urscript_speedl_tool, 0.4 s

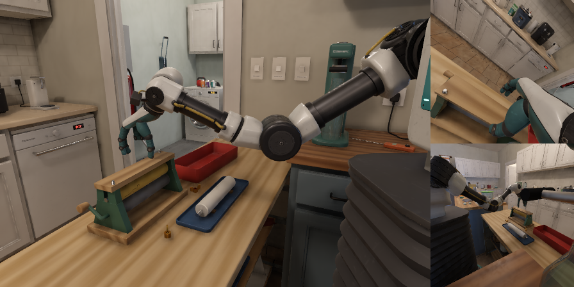R -224 250 737, 0 100 0, -91 0 42, 74, tips 15 2 124, 24 91 125, 6 91 125, -10 40 66, -22 39 60. Base. Camera 1243, 0 29 96, 100 0 0

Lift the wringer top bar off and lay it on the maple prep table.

speedl(in_tool([0.000, -0.002, 0.056, 0.00, 0.00, 0.00]), a=5)
rq_move(59)
set_thumb([0.000, 0.000, 0.000])
set_index([0.000, 0.000, 0.000])
set_middle([0.000, 0.000, 0.000])
set_ring([0.000, 0.000, 0.000])
set_little([0.000, 0.000, 0.000])
set_base([0.000, 0.000, 0.000])
